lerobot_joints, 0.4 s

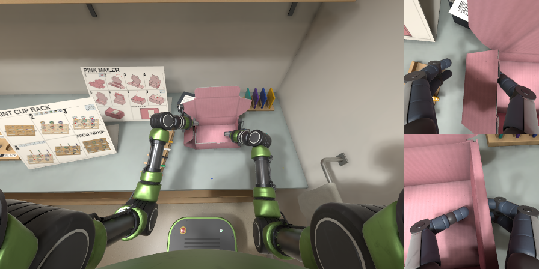R joints 3 -1 101 41 -68 65, 603 -188 20, 67 -7 -74, -1 -100 9, 16, tips 0 -13 127, 12 21 131, -12 20 130. L joints -9 7 104 36 -75 90, 614 84 80, 53 -1 -85, 1 -100 1, 71, tips 0 44 146, 12 -44 147, -12 -45 147. Torso joints 629. Base. Head 0 58. Camera 101 0 800, 53 0 -85, 0 -100 0
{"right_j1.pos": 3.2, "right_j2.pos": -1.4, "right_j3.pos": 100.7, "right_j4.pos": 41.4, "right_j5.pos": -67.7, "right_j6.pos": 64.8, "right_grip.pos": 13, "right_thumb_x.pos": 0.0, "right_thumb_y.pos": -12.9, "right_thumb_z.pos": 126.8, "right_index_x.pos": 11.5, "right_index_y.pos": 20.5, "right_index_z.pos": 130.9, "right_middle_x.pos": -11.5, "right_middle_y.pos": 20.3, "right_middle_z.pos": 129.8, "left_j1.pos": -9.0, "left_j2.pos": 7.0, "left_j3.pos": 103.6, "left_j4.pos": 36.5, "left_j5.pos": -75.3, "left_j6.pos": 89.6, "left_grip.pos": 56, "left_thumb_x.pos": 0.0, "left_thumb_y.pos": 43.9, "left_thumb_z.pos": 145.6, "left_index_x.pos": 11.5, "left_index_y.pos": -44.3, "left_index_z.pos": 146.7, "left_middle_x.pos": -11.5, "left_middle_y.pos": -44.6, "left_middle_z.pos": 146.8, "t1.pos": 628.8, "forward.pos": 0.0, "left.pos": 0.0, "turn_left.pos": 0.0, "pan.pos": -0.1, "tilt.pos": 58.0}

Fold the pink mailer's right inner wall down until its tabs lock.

{"right_j1.pos": 4.2, "right_j2.pos": -1.4, "right_j3.pos": 100.6, "right_j4.pos": 43.6, "right_j5.pos": -68.9, "right_j6.pos": 62.7, "right_grip.pos": 1, "right_thumb_x.pos": 0.0, "right_thumb_y.pos": -12.7, "right_thumb_z.pos": 126.8, "right_index_x.pos": 11.5, "right_index_y.pos": 13.5, "right_index_z.pos": 126.9, "right_middle_x.pos": -11.5, "right_middle_y.pos": 12.3, "right_middle_z.pos": 125.8, "left_j1.pos": -10.0, "left_j2.pos": 7.3, "left_j3.pos": 102.9, "left_j4.pos": 35.2, "left_j5.pos": -74.6, "left_j6.pos": 90.3, "left_grip.pos": 57, "left_thumb_x.pos": 0.0, "left_thumb_y.pos": 44.2, "left_thumb_z.pos": 145.7, "left_index_x.pos": 11.5, "left_index_y.pos": -44.2, "left_index_z.pos": 146.7, "left_middle_x.pos": -11.5, "left_middle_y.pos": -44.2, "left_middle_z.pos": 146.8, "t1.pos": 628.7, "forward.pos": 0.1, "left.pos": 0.0, "turn_left.pos": 0.0, "pan.pos": 0.0, "tilt.pos": 58.0}
